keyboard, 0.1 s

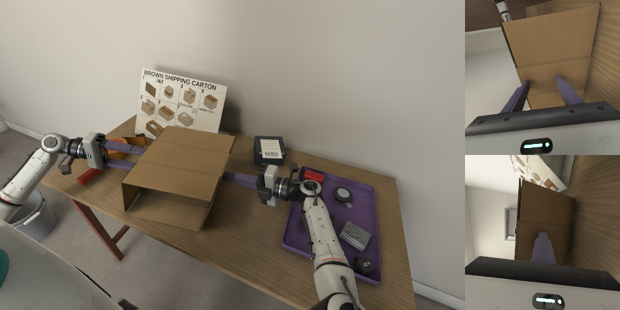R -3 526 477, -88 21 42, 19 98 -9, 0. L -293 515 534, 97 25 0, -25 97 6, 70. Base. Camera 642, 2 67 74, 100 -3 0

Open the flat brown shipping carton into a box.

R> a3 r6 L> d3 r3 l2
